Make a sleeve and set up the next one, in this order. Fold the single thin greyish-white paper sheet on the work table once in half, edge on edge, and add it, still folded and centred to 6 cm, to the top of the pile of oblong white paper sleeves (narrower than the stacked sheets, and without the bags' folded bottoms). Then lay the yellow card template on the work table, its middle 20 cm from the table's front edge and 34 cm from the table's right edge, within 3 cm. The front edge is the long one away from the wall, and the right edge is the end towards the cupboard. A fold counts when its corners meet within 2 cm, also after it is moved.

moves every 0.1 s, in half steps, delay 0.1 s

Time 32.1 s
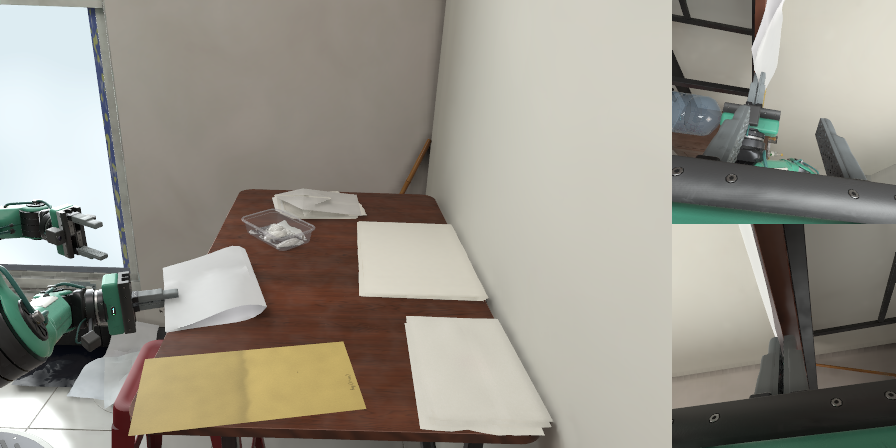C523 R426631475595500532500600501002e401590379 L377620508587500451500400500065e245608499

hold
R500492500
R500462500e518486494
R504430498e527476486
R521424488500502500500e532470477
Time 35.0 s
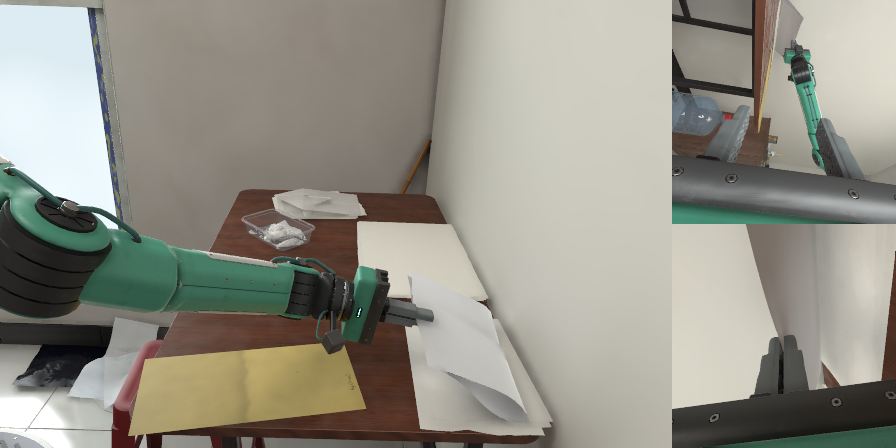C523 R541611425597524500476597500002e430554366 L377620508587500451500400500065e244608499

R492548501499500536500
R492544501499500538500
R494538501501500534500
R494522503502500522500
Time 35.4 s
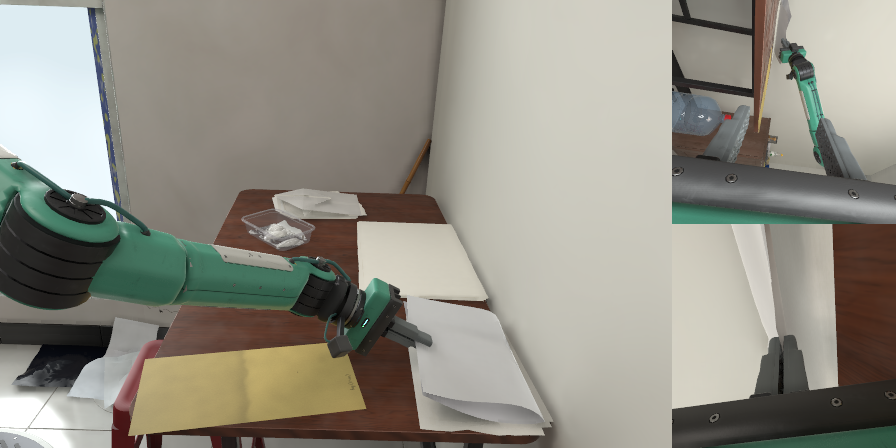C523 R540622425587549499451587500002e432552369 L377620508587500451500400500065e244608499

hold
hold
hold
hold
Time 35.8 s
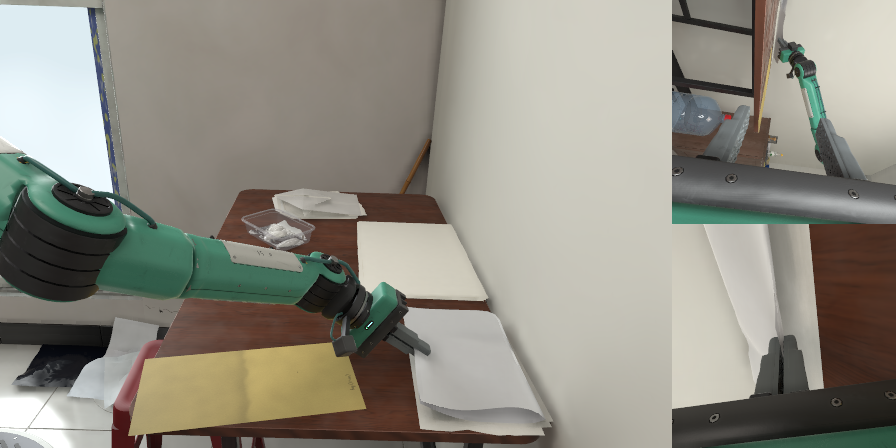C523 R540626425582557500443582501002e432552370 L377620508587500451500400500065e244608499

hold
hold
R496494500
hold
hold
